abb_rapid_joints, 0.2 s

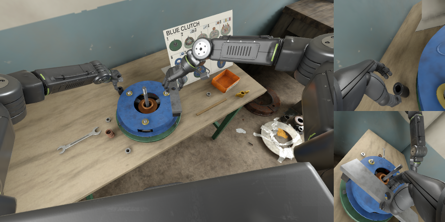R joints 89 43 -106 93 117 -46 -51, 515 -104 988, 0 0 -100, 7 100 0, 32, tips 13 17 105, 20 62 106, 6 62 106, -8 34 48, -18 34 43. L joints 82 26 -116 65 61 -31 55, 669 156 892, 1 0 -100, -99 16 0, 50, tips 13 -8 105, 20 -71 105, 5 -71 105, -9 -34 55, -18 -33 50. Torso joints 805. Base. Camera 125 -12 1460, 52 -8 -85, -16 -99 0
T_ROB_R: MoveAbsJ [88.7,42.6,-105.8,92.7,117.3,-45.5,-51.3], vmax, fine, tool0;
T_ROB_R: g_MoveTo 32.0;
T_ROB_R: Set_thumb [13.0,17.1,104.5];
T_ROB_R: Set_index [20.1,61.6,105.8];
T_ROB_R: Set_middle [5.6,61.9,105.5];
T_ROB_R: Set_ring [-8.4,34.1,47.7];
T_ROB_R: Set_little [-18.4,34.1,43.5];
T_ROB_L: MoveAbsJ [82.3,26.0,-116.5,65.0,61.2,-31.2,55.4], vmax, fine, tool0;
T_ROB_L: g_MoveTo 49.5;
T_ROB_L: Set_thumb [12.6,-8.4,104.6];
T_ROB_L: Set_index [19.7,-70.5,105.4];
T_ROB_L: Set_middle [5.1,-70.5,105.3];
T_ROB_L: Set_ring [-8.6,-33.8,55.2];
T_ROB_L: Set_little [-17.6,-32.6,50.1];
Set_torso [804.9];
Set_base [0.0,0.0,0.0];

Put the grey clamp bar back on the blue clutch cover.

T_ROB_R: MoveAbsJ [92.1,33.4,-102.1,87.5,122.6,-54.4,-56.3], vmax, fine, tool0;
T_ROB_R: g_MoveTo 17.3;
T_ROB_R: Set_thumb [16.7,51.9,90.8];
T_ROB_R: Set_index [17.9,42.0,100.1];
T_ROB_R: Set_middle [4.7,46.3,99.8];
T_ROB_R: Set_ring [-8.5,33.8,48.3];
T_ROB_R: Set_little [-18.1,34.1,43.5];
T_ROB_L: MoveAbsJ [82.6,26.3,-116.5,65.6,60.9,-31.4,55.8], vmax, fine, tool0;
T_ROB_L: Set_thumb [12.8,-8.2,104.6];
T_ROB_L: Set_index [19.7,-70.2,105.4];
T_ROB_L: Set_middle [5.2,-70.4,105.3];
T_ROB_L: Set_ring [-8.7,-33.9,55.4];
T_ROB_L: Set_little [-17.7,-32.6,49.7];
Set_torso [803.4];
Set_base [0.1,0.0,0.0];
